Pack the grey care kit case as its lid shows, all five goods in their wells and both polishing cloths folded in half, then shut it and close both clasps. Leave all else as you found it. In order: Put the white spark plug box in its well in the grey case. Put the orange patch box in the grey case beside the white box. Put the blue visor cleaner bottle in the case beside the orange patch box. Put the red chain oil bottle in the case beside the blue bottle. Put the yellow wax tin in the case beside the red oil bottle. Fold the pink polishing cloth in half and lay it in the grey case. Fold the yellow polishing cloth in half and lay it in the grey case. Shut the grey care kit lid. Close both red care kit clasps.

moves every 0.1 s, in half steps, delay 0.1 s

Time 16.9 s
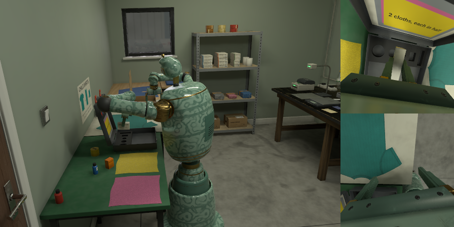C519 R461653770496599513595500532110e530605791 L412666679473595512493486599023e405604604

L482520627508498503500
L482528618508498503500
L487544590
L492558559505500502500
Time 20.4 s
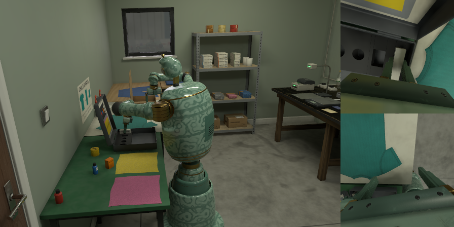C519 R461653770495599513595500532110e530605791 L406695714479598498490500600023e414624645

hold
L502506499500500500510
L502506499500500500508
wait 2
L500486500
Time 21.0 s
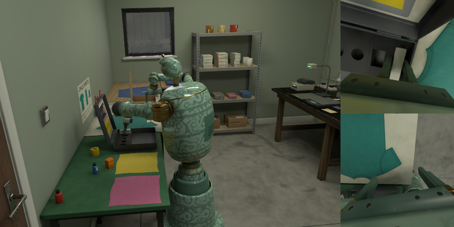C519 R461653770495599513595500532110e530605791 L406696714479598498490500600031e414625645

L500466500
L500442491
L502420479500502500500
L501424451499508498506
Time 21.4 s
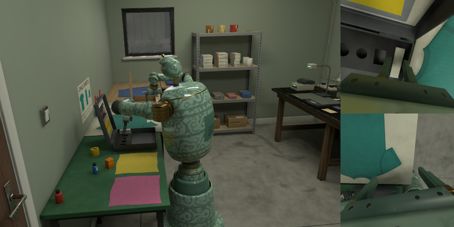C519 R461653770495599513595500532110e530605791 L406689714479598498490500600031e414621644

L503456411497514495500
L501482383497516493505
L500496372497516493500
L503502369497518493505
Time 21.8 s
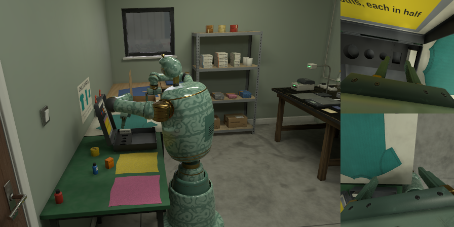C519 R461653770495599513595500532110e530605791 L407679701481598499498500600042e407613627

L503504369497518493500e489512366
L502504367497518493505
L502504367497518493500
L504504366497518493505
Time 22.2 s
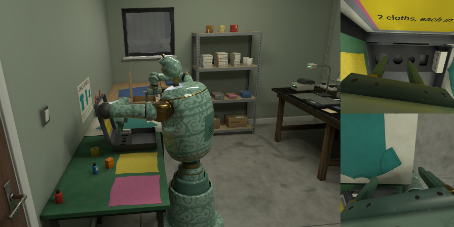C519 R461653770495599513595500532110e530605791 L406679670485599501512501599052e404614599

L503504369497518493500
L501504369497520493505
L499504368496520491500
L496504367496520491506
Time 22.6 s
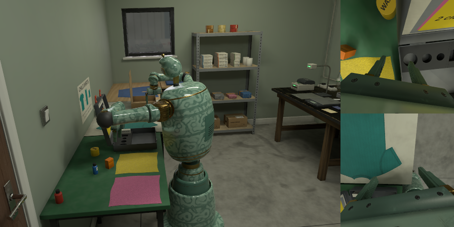C519 R461653770495599513595500532110e530605791 L407679643490599502526501597062e412617570

L493506366497520493500
L490506370497520493506
L487506376497522493500
L488506393497520493503
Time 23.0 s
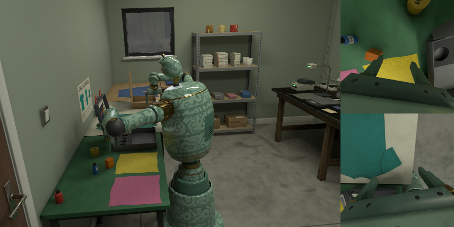C519 R461653770495599513595500532110e530605791 L405680615496600502540500592074e431619546

L490504421497514495500
L493502452497508497500
hold
L499500494
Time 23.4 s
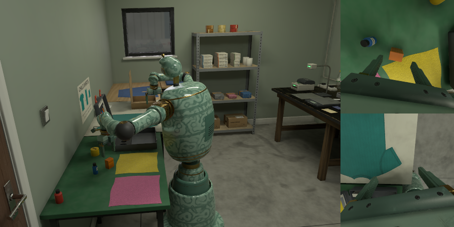C519 R461653770495599513595500532110e530605791 L403681598500600501550500586077e443619538

hold
hold
hold
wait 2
L501516502
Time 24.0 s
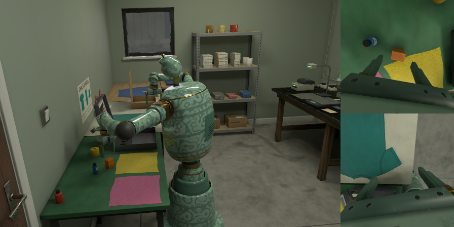C519 R461653770495599513595500532110e530605791 L403681597500600500550500586077e443619538

L500534504
L500548504502500499500
L501552502
L501548502500500500500
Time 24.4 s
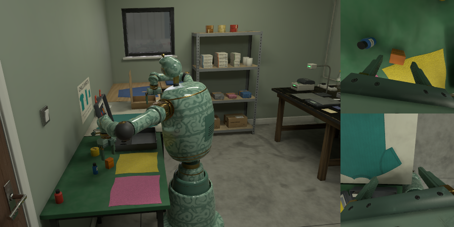C519 R461653770495599513595500532110e530605791 L402688598500600500550500586077e441620538

L500538500
L500522500
hold
hold
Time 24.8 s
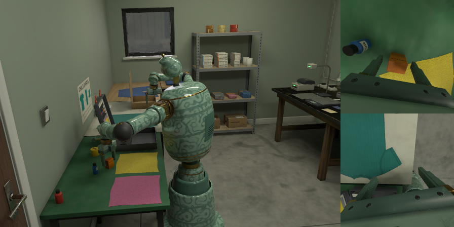C519 R461653770495599513595500532110e530605791 L402696598500600500550500587077e439621540

L502498499500500500461
hold
L500500500
hold
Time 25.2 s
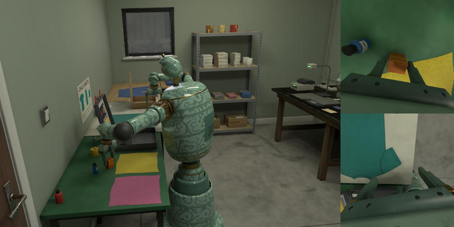C519 R461653770495599513595500532110e530605791 L402696598500600500550500586043e440621539

hold
hold
L502480499
L503454501
L503422507
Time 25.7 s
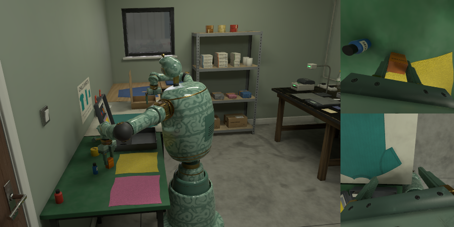C519 R461653770496599513595500532110e530605791 L402695598500600500550500586043e440620539

L502402519501504502500
L506412555502516504500
L509438591503526505500
L510464617503532505500e419490562
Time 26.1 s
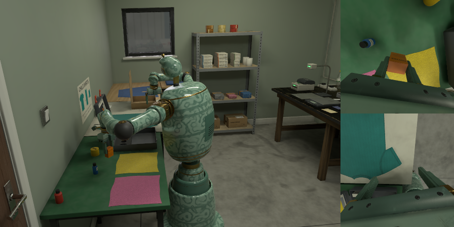C519 R461653770495599513595500532110e530605791 L403677604498600501554500584043e439619540

L512484627503534507500e412488581
L511494629504534509500e415490592
L512498631504534509500e420494603
L510498632506534508500
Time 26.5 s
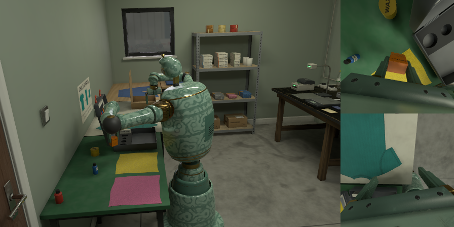C519 R461653770496599513595500532110e530605791 L405672629494600503573502569043e421617556

L509498633507536510500
L507496634507536510500
L506496632507534510500
L506496632506534508500
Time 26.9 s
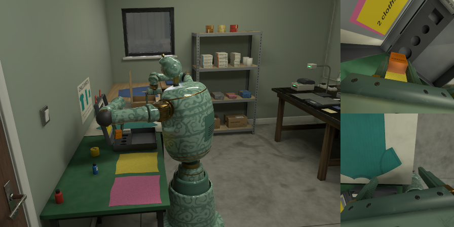C519 R461653770496599513595500532110e530605791 L407672657489599508588506548043e408616581

L507498629504536509500
L506500632505536511500
L505508625507532510500
L504528595505524506500
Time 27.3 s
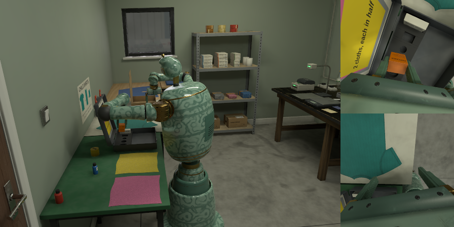C519 R461653770496599513595500532110e530605791 L408672682486598513596510527043e404618606

L502550561504516505500
L501556530503510503500
L498548510
L498530501
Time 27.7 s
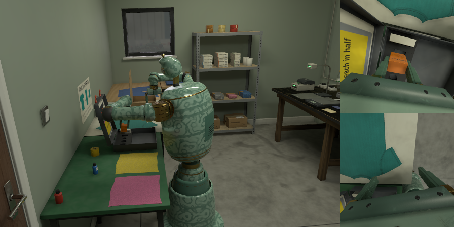C519 R461653770496599513595500532110e530605791 L409680700485597518598514511043e405625619

hold
hold
hold
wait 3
L502506504
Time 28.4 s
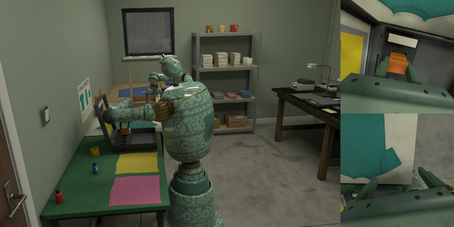C519 R461653770495599513595500532110e530605791 L409684700485597519598514511043e405628619

L503514505
L502516504
L500512500503502501500
L502508499
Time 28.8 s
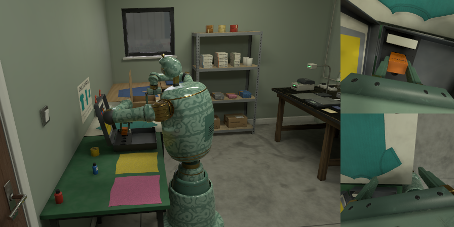C519 R461653770495599513595500532110e530605791 L409687701485597519598514511043e406629620

L504506498500500500500
L506504495
L508502494
L505504496497500497500
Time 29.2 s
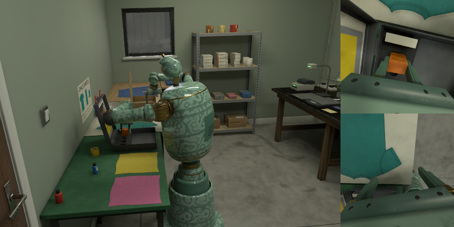C519 R461653770495599513595500532110e530605791 L410689701484597519599514510043e406631619

L500506500493500494500
L497514503486500489500
L495520504482500484500
L495522504482500484500
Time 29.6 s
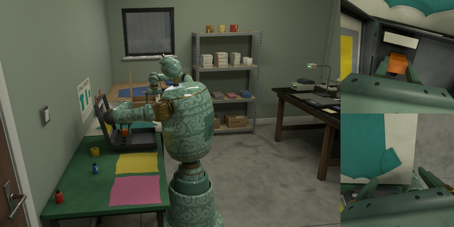C519 R461653770495599513595500532110e530605791 L409691701491599512599508510043e406631622

L497518503483500486500
L497512503489500490500
L498508501494500496500
L500504500
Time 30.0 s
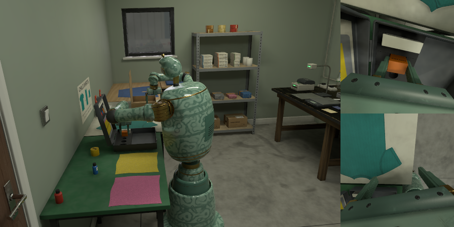C519 R461653770495599513595500532110e530605791 L409695702500600501600500509043e408631629

hold
hold
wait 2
L500502500500500500510
L500502500500500500508
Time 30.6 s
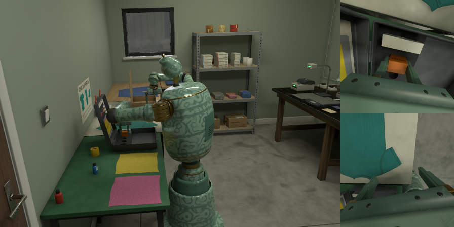C519 R461653770495599513595500532110e530605791 L409695702500600500600500509043e409631630

hold
hold
L501488497
L501468497
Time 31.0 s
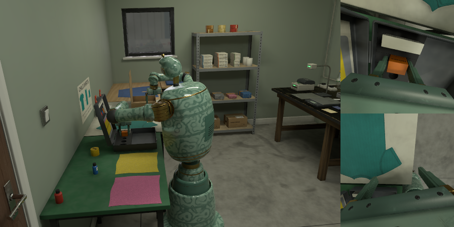C519 R461653770495599513595500532110e530605791 L409695702500600500600500509051e409632630

L501444493
L505420482500498500500
L508424455500492500500
L514450416500486500500
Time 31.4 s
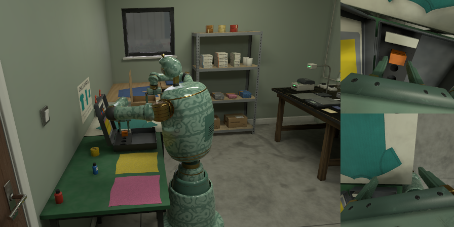C519 R461653770495599513595500532110e530605791 L409684700500600501600500510051e407625628

L518478386499484498503
L519492374499482498500
L516500373499480498500e500498377
L513502371497480499500
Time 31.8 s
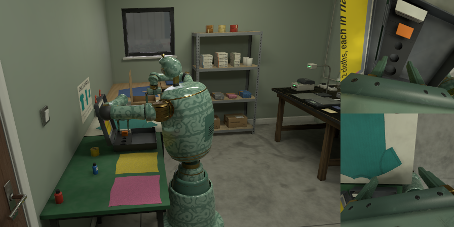C519 R461653770495599513595500532110e530605791 L412677679499600501598500521054e404618607

L504502370497482499500
L496504372499484498500
L487506372499484498503
L477506374497484499500
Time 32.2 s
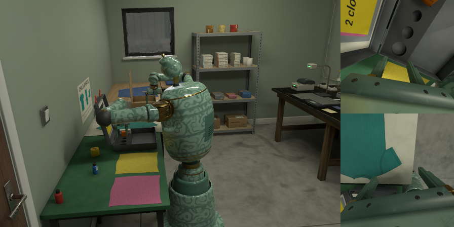C519 R461653770495599513595500532110e530605791 L413678652499600502594500533054e408618579

L466506379497486499504
L457508379497486499500
L453508379497486499500
L452508381497488499500
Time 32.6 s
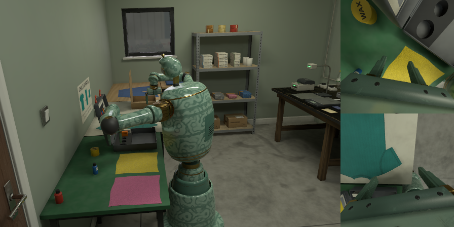C519 R461653770495599513595500532110e530605791 L406679626500600501590500543058e422619555

L451508384499488498500
L450508382500488500500
L450508382498488501503
L452506388498488501500
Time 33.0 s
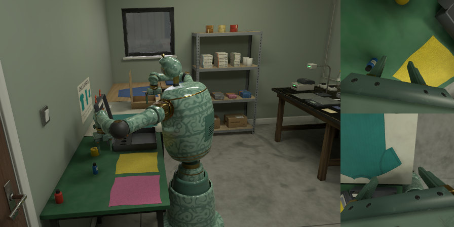C519 R461653770495599513595500532110e530605791 L395681602501600501586499551058e436619542

L461506406498490501500
L470504430498492501500
L482502456
hold
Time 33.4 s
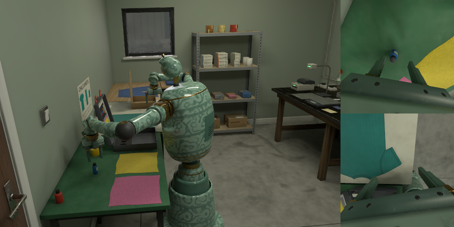C519 R461653770495599513595500532110e530605791 L387682582501600501582499557061e443619537

hold
L500500500
hold
hold
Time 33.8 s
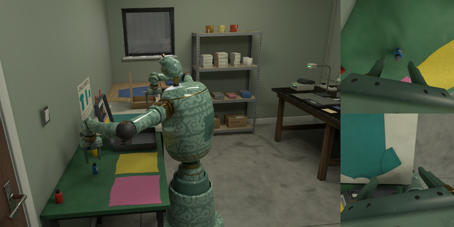C519 R461653770495599513595500532110e530605791 L385682580500600500582500558061e443619537

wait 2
L502516504
L501534506
L500548504
L499552503
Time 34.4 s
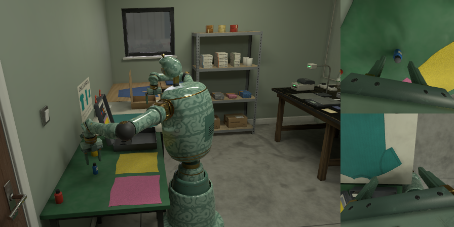C519 R461653770495599513595500532110e530605791 L386686580500600500582500558061e443619538

L501548502
L502538499499500503500
L502522499
L500506500
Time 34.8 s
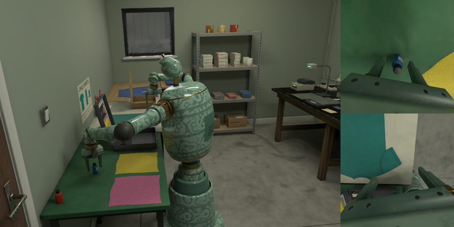C519 R461653770495599513595500532110e530605791 L385696581500600500582500558061e441620539

hold
L500498500500500500460
hold
hold
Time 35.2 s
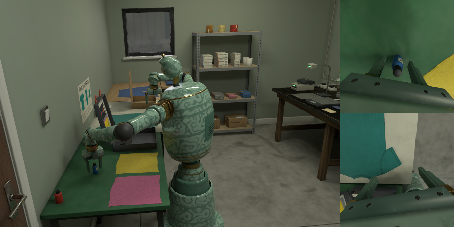C519 R461653770495599513595500532110e530605791 L385697581500600500582501558046e441621539

hold
hold
hold
L502480499
L502456499
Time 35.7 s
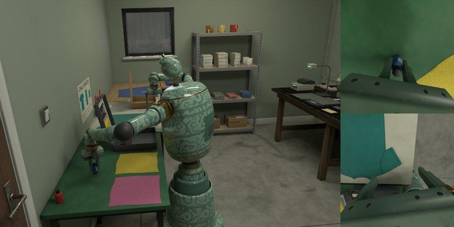C519 R461653770495599513595500532110e530605791 L385697581500600500582501558027e441621539

L503424505
L506406517502500499500
L516410548503500501500
L526432580505500502500
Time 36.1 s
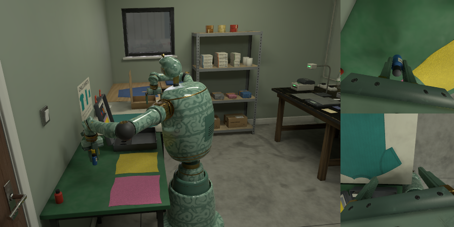C519 R461653770495599513595500532110e530605791 L386680583499600501582501558027e443619538

L534458606506500504500
L537482617509500505500
L539492623509500505500e448498535
L539494623511500504500
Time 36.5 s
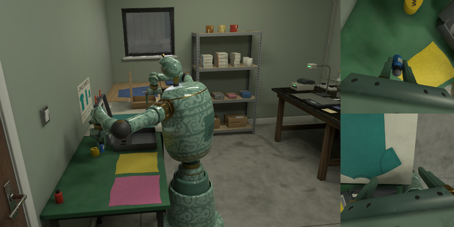C519 R461653770496599513595500532110e530605791 L393673606495600505581501558027e437619541

L537492624511500506500
L539496623509500505500
L538494621509500505500
L537494624509500505500
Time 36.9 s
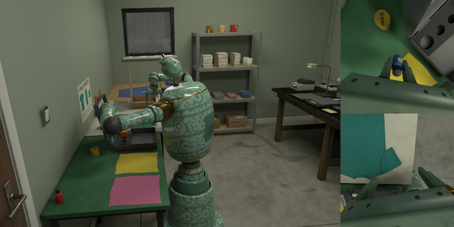C519 R461653770496599513595500532110e530605791 L401672632492599511581500558027e424618553

L531494624509500505500e437492597
L527496624509500505500e443490610
L520500625
L514502626
